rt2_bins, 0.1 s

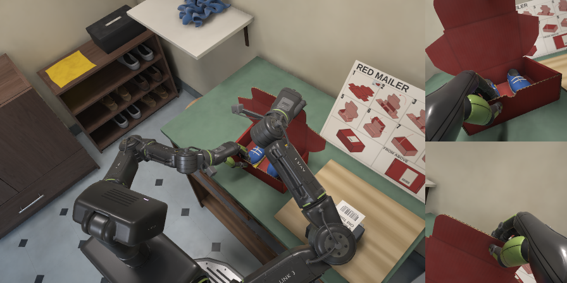R 608 -27 273, 47 27 -84, 87 0 49, 0, tips 17 44 122, 23 56 125, 4 55 124, -12 54 122, -27 57 109. L 468 37 64, 30 -45 -84, -94 1 -34, 0, tips 16 -46 121, 18 -58 125, 4 -56 124, -12 -55 121, -28 -56 109. Base. Camera 38 -400 1025, 36 49 -79, 65 -74 -17

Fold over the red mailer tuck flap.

0 123 128 126 127 115 127 255 128 128 128 128 128 128 128 128 128 128 128 128 128 128 128 128 128 128 128 128 128 255 128 128 128 128 128 127 128 128 128 128 128 128 128 128 128 128 128 128
